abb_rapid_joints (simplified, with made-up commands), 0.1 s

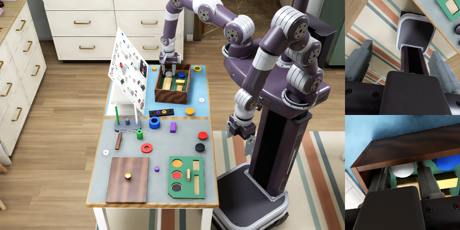R joints 72 75 -2 95 -3 11 61, 184 -575 874, -1 0 -100, -77 64 1, 45. L joints 1 23 3 133 0 22 -1, 352 192 1117, -1 0 -100, 0 -100 0, 94. Torso joints 883. Base. Camera 1059 844 2190, -38 -60 -70, -84 54 0
T_ROB_R: MoveAbsJ [71.9,75.4,-1.6,94.8,-3.2,11.4,61.2], v10, fine, tool0;
T_ROB_R: g_MoveTo 45.1;
T_ROB_L: MoveAbsJ [1.0,22.8,3.1,132.9,0.1,21.5,-1.2], v10, fine, tool0;
T_ROB_L: g_MoveTo 94.0;
Set_torso [883.0];
Set_base [0.0,0.0,0.0];

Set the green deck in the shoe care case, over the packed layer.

T_ROB_R: MoveAbsJ [70.6,66.6,-0.4,103.1,-3.5,10.8,62.3], v400, fine, tool0;
T_ROB_L: MoveAbsJ [1.1,22.8,3.1,132.9,0.2,21.5,-1.4], v10, fine, tool0;
Set_base [-0.1,0.0,0.0];
